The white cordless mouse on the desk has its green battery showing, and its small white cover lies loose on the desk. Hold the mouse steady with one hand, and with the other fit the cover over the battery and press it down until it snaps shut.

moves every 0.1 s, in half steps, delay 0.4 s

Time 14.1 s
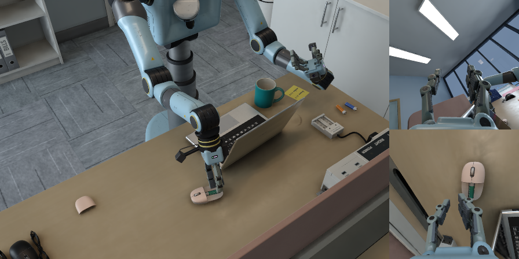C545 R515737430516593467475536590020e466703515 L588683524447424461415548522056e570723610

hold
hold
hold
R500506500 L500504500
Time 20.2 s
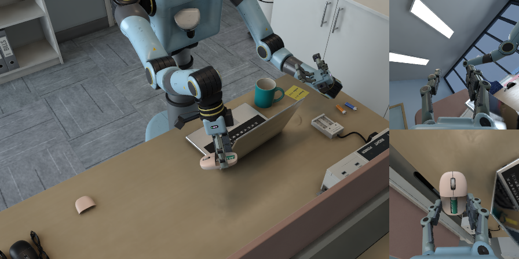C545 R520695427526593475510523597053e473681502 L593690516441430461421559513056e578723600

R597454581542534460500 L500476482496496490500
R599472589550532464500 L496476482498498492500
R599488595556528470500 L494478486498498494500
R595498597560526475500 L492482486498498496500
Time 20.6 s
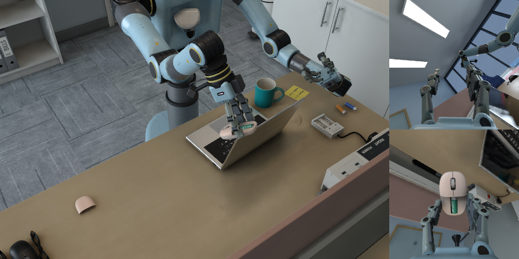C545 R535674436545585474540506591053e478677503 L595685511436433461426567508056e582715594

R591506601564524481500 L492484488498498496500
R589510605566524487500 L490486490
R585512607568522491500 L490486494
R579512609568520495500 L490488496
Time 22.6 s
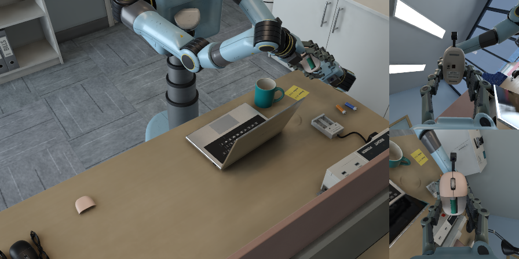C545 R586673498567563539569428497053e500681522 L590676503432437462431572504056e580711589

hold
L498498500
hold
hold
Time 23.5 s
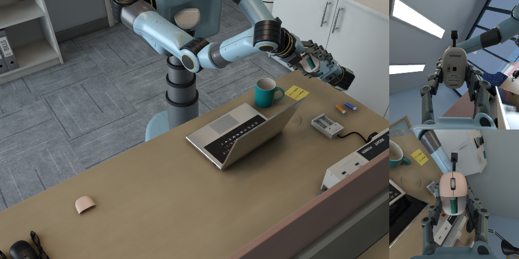C545 R586672498567563539569428497053e500681522 L588674502432437462431572505053e579711588

hold
hold
hold
R500500502500500500513
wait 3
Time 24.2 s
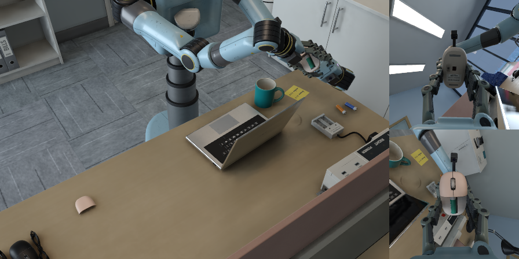C545 R586672498567563539569428497053e500681522 L588674502432437462431572504049e579711588

hold
hold
R494494498
R486486492
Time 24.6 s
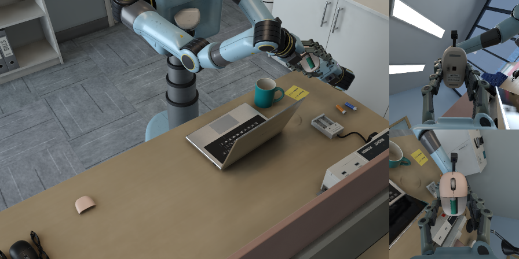C545 R586673498567563539569428496067e500681522 L588674502432437462431572505049e579711588

R468476478502504500500
R448468458504510502500
R427474433506518506500
R417490411510530512500
R411508401516540514500
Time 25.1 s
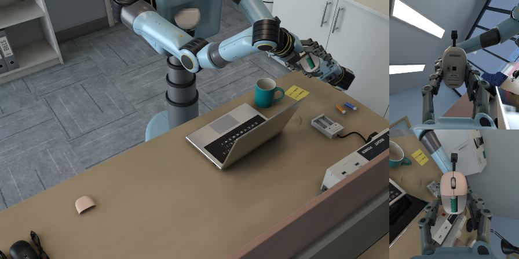C545 R582669495568563538569428494067e499681520 L588674502432437462431572505049e579711588

R409520399518544516500
R407532401518546516500
R405538405518548516500
R403544411518548516500
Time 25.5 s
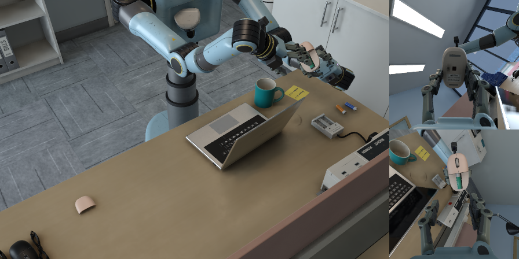C545 R565668477570565528571435472067e489681511 L588674502432437462431572505049e579711588

R401546415518548516500
R399552421520548516500
R395554425520550516500
R391556431518550516500
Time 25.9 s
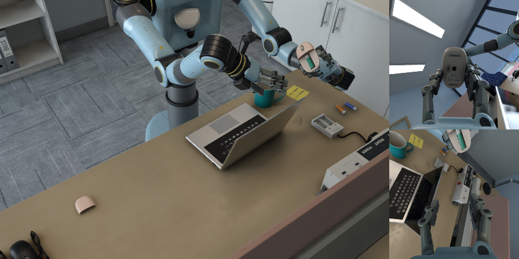C545 R545677457570571513563449442067e476685504 L588674502432437462431572505049e579711588

R389558437516550516500
R389560441516550514500
R388562445516550514500
R384562453516550516500
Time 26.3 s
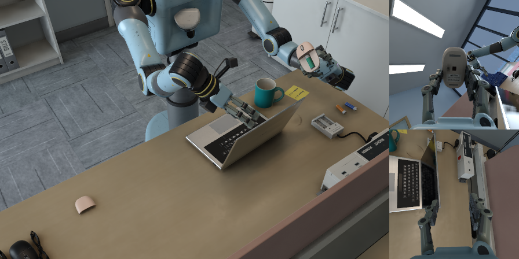C545 R527686444565576501545462419067e462691500 L588674502432437462431572505049e579711588

R382560459514550516500
R380560465514550516500
R376560469512550516500
R374560473512548518500
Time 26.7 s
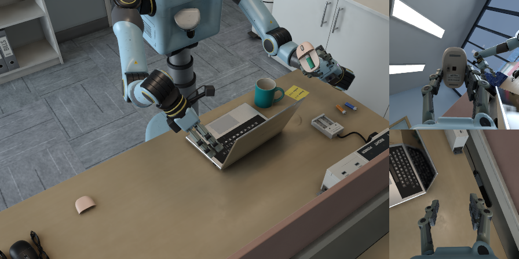C545 R503699432554583489517476404067e447697499 L588674502432437462431572505049e579711588

R374558479510548518500
R374556485508550518500
R372554491506550518500
R368552495506548520500
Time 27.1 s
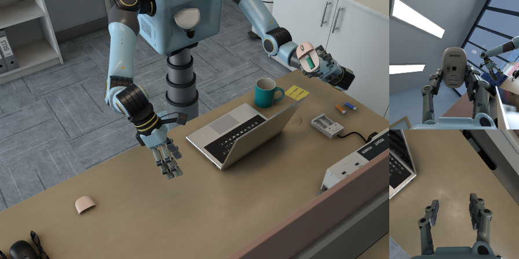C545 R478712425539590480484485402067e432702500 L588674502432437462431572505049e579711588

R368550499504548522500
R368548503502548522500
R368548509500548522500
R372546513500544522500
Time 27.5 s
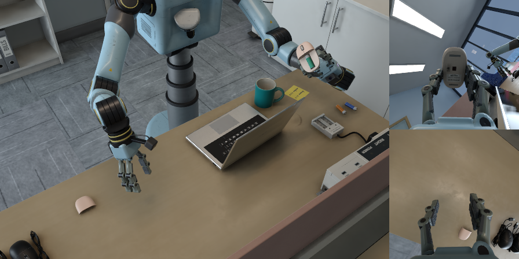C545 R452723423519595475453486413067e417705504 L588674502432437462431572505049e579711588

R380544515498540524500
R400542515498532520500
R424540513498524516500
R452536510498514512500
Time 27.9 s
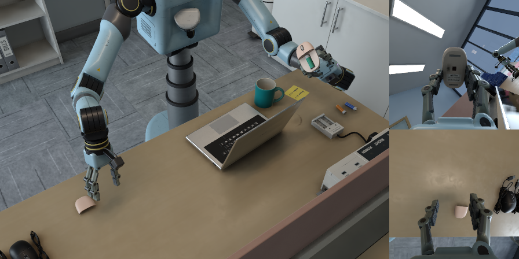C545 R425733424496596473429478433067e403705510 L588674502432437462431572505049e579711588

R478530506
R494520502500502502500
hold
hold
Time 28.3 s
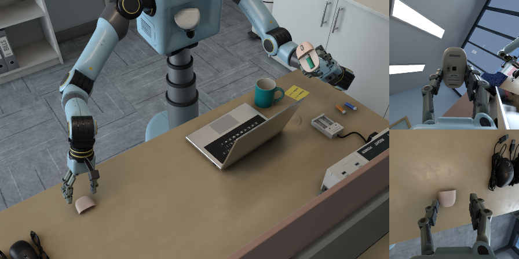C545 R408743426479594474422467447067e395706515 L588674502432437462431572505049e579711588

R500498502
hold
R500500502504500496500
R504504502512500490500
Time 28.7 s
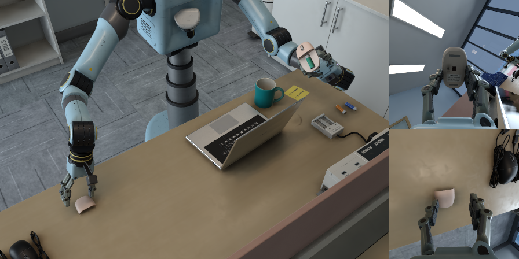C545 R407744426478594474421467448067e395707515 L588674502432437462431572505049e579711588

R506516504524500480500
R508532508536500470500
R508542508534500470500
R508544506522500480500
R504536504510500492500
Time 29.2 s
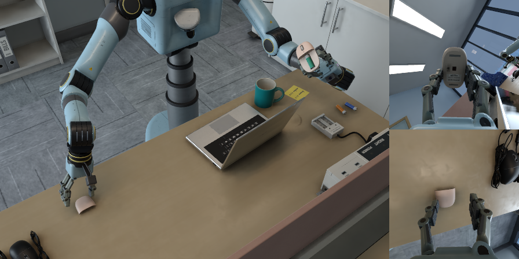C545 R408745427483596479420474446067e398706513 L588674502432437462431572505049e579711588

R500524502
R498512500
hold
hold
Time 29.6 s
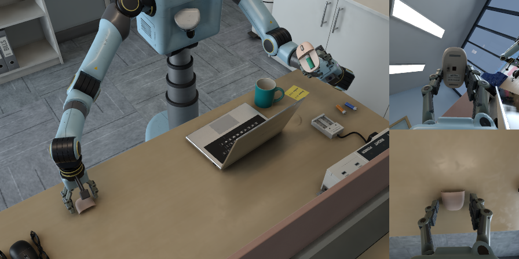C545 R410754428500600500418500443067e406703507 L588674501432437462431572505049e579711588

hold
R500504500500500500490
R500504500500500500490
R500504500500500500490
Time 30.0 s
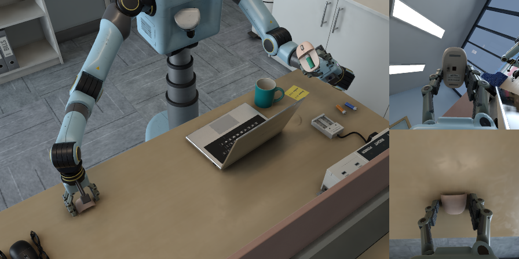C545 R410756428500600500418500443066e406703507 L588674502432437462431572505049e579711588

R500506502500500500489
R502506502
hold
hold
hold
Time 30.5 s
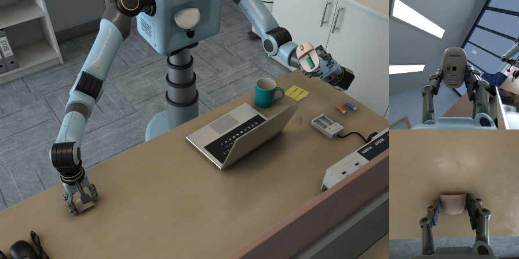C545 R409756428500600500418500443056e406703507 L588674502432437462431572505049e579711588

R500494502
R506478500500498498500
R530456496498490494500
R562440489496480488500
R594440487494470482500
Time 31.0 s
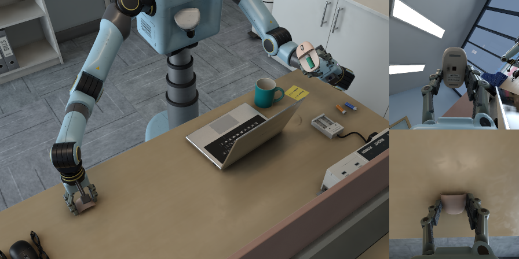C545 R410755428500600500418500443054e406703507 L588674502432437462431572505049e579711588

R614442485492464478500
R624444489492460476500
R626442493492456476500
R626442495490456476500
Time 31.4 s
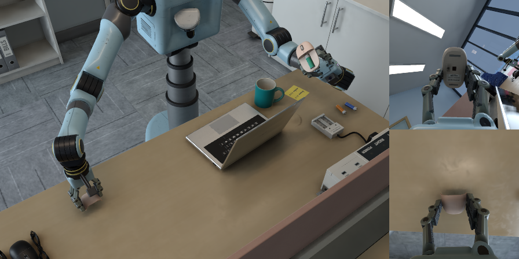C545 R421745426508600498426505433054e409702505 L588674502432437462431572505049e579711588

R626440499488456478500
R624440505488456478500
R622438509486454478500
R620436513484454478500
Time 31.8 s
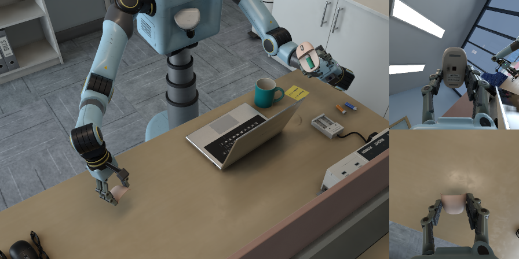C545 R450732424527596497454510412054e420700501 L588674501432437462431572505049e579711588

R620434517484456478500
R618432523484456480500
R616430527482454480500
R614430531480454480500
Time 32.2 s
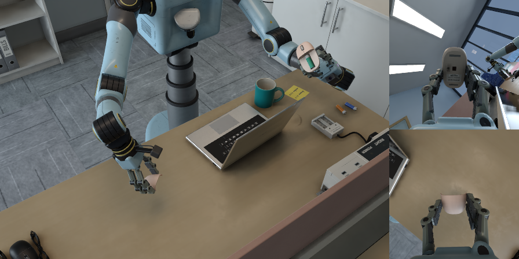C545 R472721426540592498482506402054e432698499 L588674502432437462431572505049e579711588

R612430535480454480500
R610430541480456480500
R608428547480456480500
R606428553480456480500
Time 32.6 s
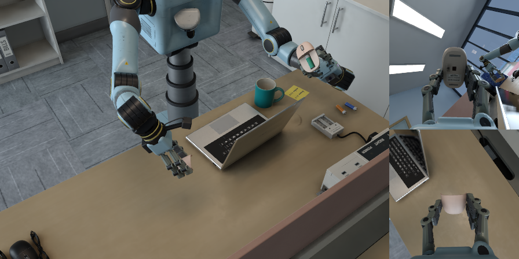C545 R496707431552585502514493401054e445694497 L588674502432437462431572505049e579711588

R604428557478454480500
R601432563476454480500
R599432567476456480500
R597434571478456480500
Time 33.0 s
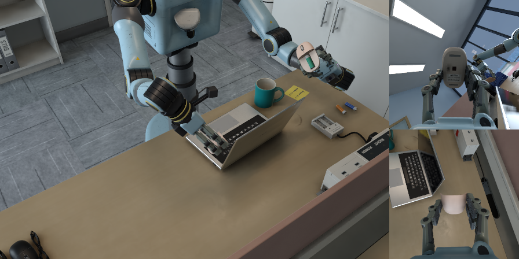C545 R521691441563577509545474415054e457690498 L588674502432437462431572505049e579711588

R597436575478456482500
R593442581476456482500
R591446587476458480500
R589450591478458480500
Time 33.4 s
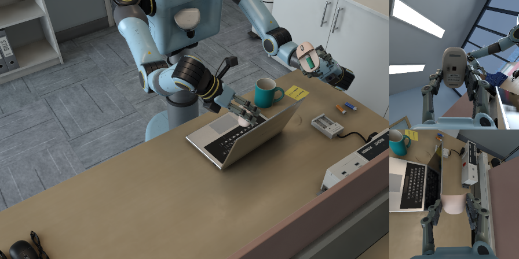C545 R542678455568571518564454439054e470685501 L588674502432437462431572505049e579711588

R589458593480458482500
R585470593480462484500
R577484589484466486500
R567500575488474490500
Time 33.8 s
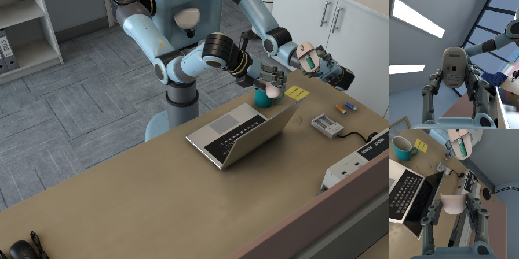C545 R558668471570566527571439465054e483680507 L588674502432437462431572505049e579711588

R559512562492482492500
R546524544496490496500
R534528530
R522522518500498500500
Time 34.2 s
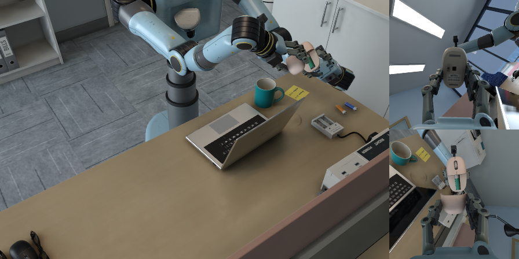C545 R574665489568564536570430491054e494678515 L588674502432437462431572505049e579711588

R514512510
R506504504
hold
hold
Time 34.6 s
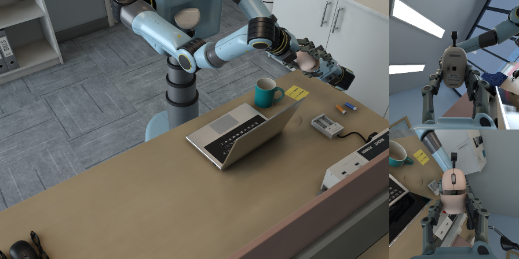C545 R582670496567563538570428496054e498680520 L588674502432437462431572505049e579711588

hold
R502500504502500500500
R504502506504498498500
R506504506
R504504504
R504504504
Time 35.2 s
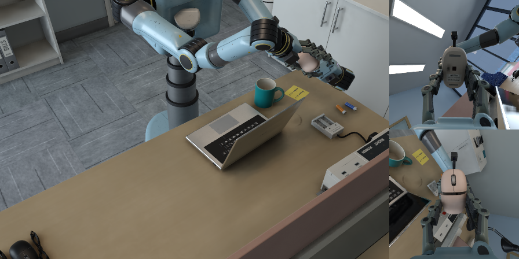C545 R583671496567563538570428496054e499680520 L588674502432437462431572505049e579711588

R504504504
R504504504
hold
hold
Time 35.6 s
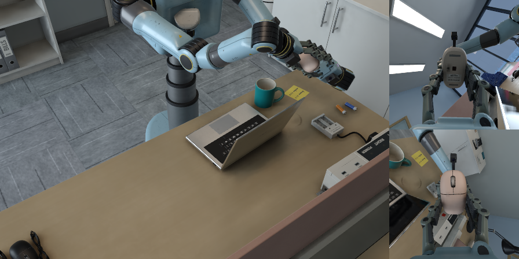C545 R584671497568562540569428495053e499680521 L588674502432437462431572505049e579711588

R502502504500502500496
R504504504
R508508506
R510510508502500500500
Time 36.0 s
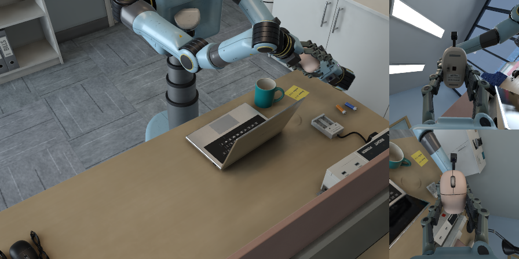C545 R585672497568562540569428495053e499680521 L588674502432438462431572505049e580711588

R512512508
R514514510
R514514510
R514514510
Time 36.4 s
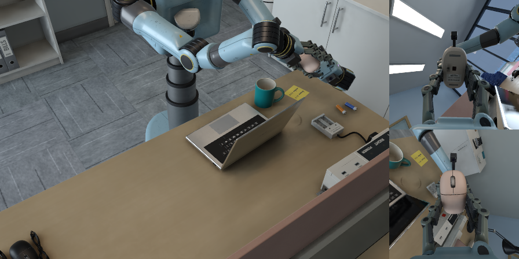C545 R585672497568562540569428495053e499681521 L589675502432438462431572505049e580711588

L488486496498500500500
hold
R506506506
R502502504
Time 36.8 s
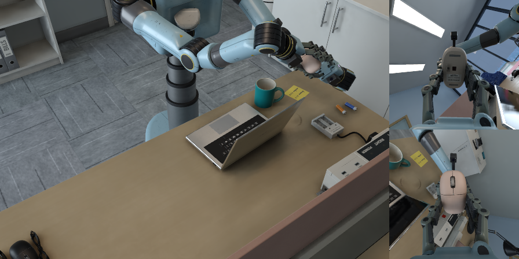C545 R586673498567562540569428495053e500681521 L589675502432438461431572505049e580711588

R498500500
R496498500
hold
hold
hold
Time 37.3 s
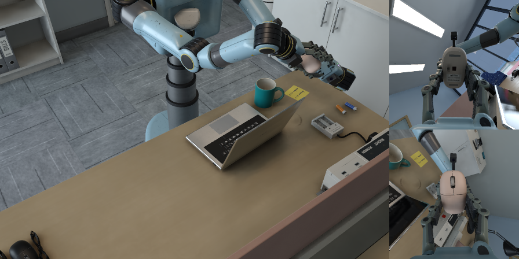C545 R586672498567562540569428495053e499680521 L589675502432438461431572505049e580711588

R502504502500502500510
R502502502500502500506
hold
hold
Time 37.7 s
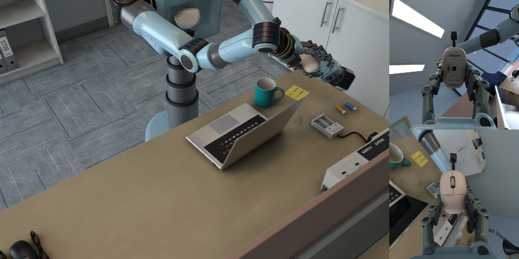C545 R585672497568562540569428495053e499681521 L588674502432438461431572505049e580711588

R498498502498500500500
R498500502
R498500502498500500500
hold
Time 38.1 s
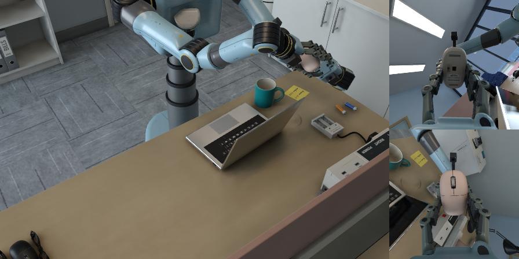C545 R586672498568562540569428494059e499681521 L588673502432437462431572504049e579711588

hold
R500498502498500500492
hold
hold
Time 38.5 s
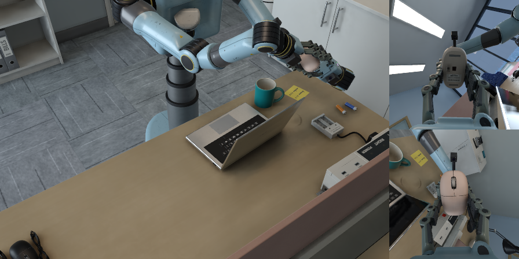C545 R585673498568562539569428495059e500681522 L588674502432437462431572504049e579711588

hold
hold
hold
R498500500496496498500 L500498500496496498500
R498500500492492496500 L498498500492492496500
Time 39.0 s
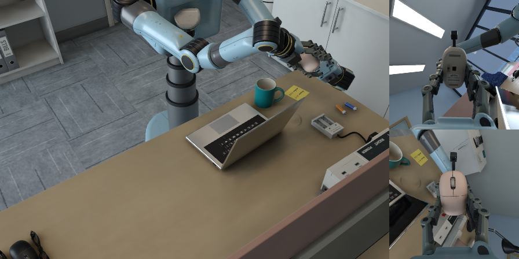C545 R586672498568563538569428495054e500681522 L588674502432437462431572504049e579711588

R498498500486488492500 L498498500486486494500
R500498502480484490500 L498498502480482490500
R500498502476478488500 L498500502476478486500
R500496502474474486500 L500500500472476486500
R500496500472474484500 L498500500472474484500
R500496500472474484500 L498498500472474484500
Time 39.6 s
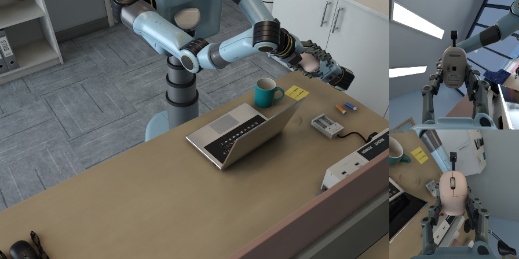C545 R585672498568563538566425504054e500681522 L587674502432437461434575494049e579711588

R500496502472474484500 L498500500472474484500
R502496502470474484500 L498500500472474484500
R500498502470474484500 L498500500472474484500
R500496502472474484500 L498500500472474484500
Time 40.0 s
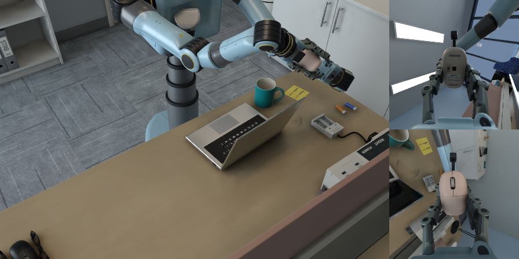C545 R586672498568563539555422530054e500680522 L587674501432437462445578469049e579711588

R500496502472476484500 L498500500472476484500
R500496502472474484500 L498500500472476486500
R500498504472474484500 L500500500472474484500
R500498504472474484500 L500498500472474484500
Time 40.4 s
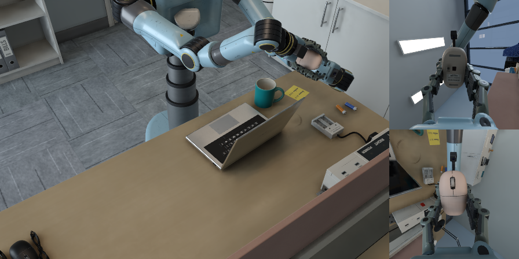C545 R586672498567563538539426555054e500680522 L587674501432437462462574445049e579711587

R500498502472474484500 L500498498472474484500
R498498502472474486500 L498498498472474486500
R498498502472474486500 L498498498472474484500
R498498504472476484500 L498500500472474484500
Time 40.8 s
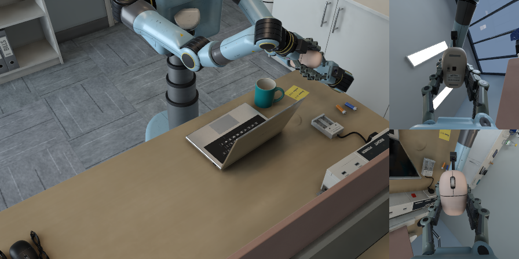C545 R586671498568563538519435574054e500680522 L587675501432437462482564425049e579710587

R500496504472476484500 L500498500472474484500
R500498504472474484500 L500500500472474486500
R500498502472474484500 L500498500472474484500
R498498502472474484500 L500500500474476484500
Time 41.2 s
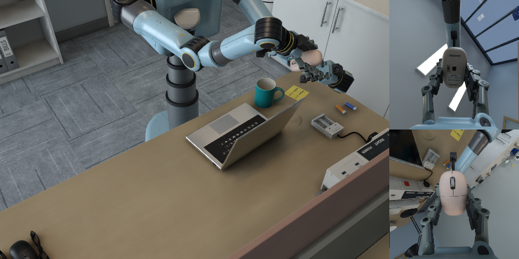C545 R586671499567563538497450587054e500680522 L587675500432437462504549413049e579709587

R498498502474476486500 L500498500474478486500
R498498502476480488500 L500498500476480488500
R498498502480484490500 L500498500482482490500
R498500502484486492500 L498498500486486492500
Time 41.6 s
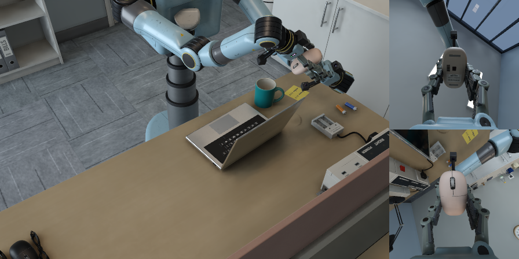C545 R586671499567563538474472592054e501680522 L587675500432438462527526407049e579709586

R500500502490490494500 L498498500490492494500
R500500502494494496500 L498498500494496496500
L498498500498498498500
hold
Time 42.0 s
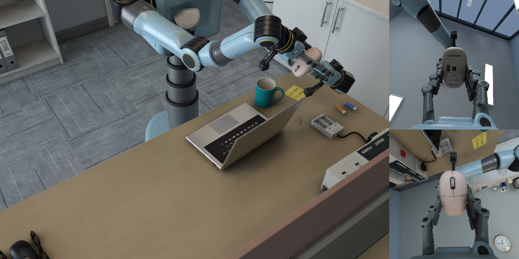C545 R586670499567564537461487591054e501680523 L587675500432438462539512409049e580708586

hold
R500498500500500500510
R500498502500500500505
hold
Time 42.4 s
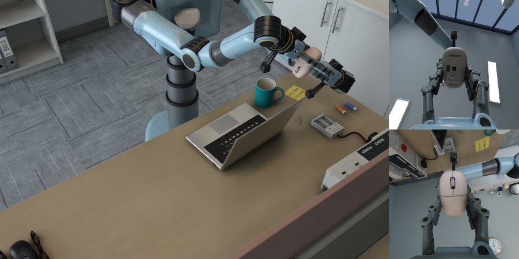C545 R586671499567564538458491590054e501680523 L587675500431438462543508410049e580708586

hold
hold
hold
hold
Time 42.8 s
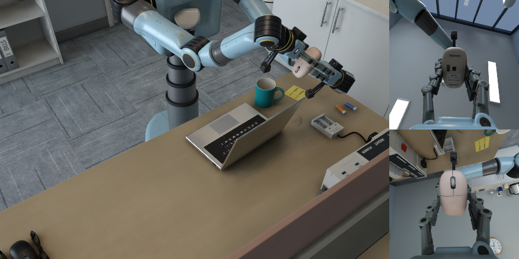C545 R586671500567564538458491590065e501680523 L587675500431438462542508410049e580708586

L500498502
hold
hold
R496498498500500498500
